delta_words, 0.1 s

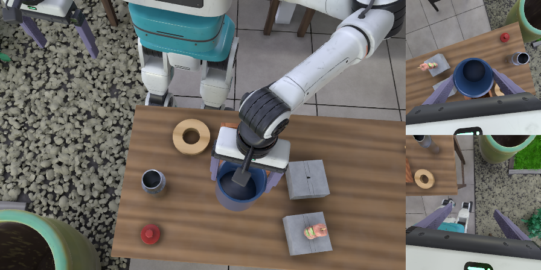R -333 634 492, 0 100 0, -97 0 23, 128. L 85 684 168, -3 99 -16, -97 1 24, 109. Base. Camera 1770, 0 93 37, 100 0 0

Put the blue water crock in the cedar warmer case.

R right 0 tipaway 0 L right 12 away 48 tipaway 0 close 15 B500500500
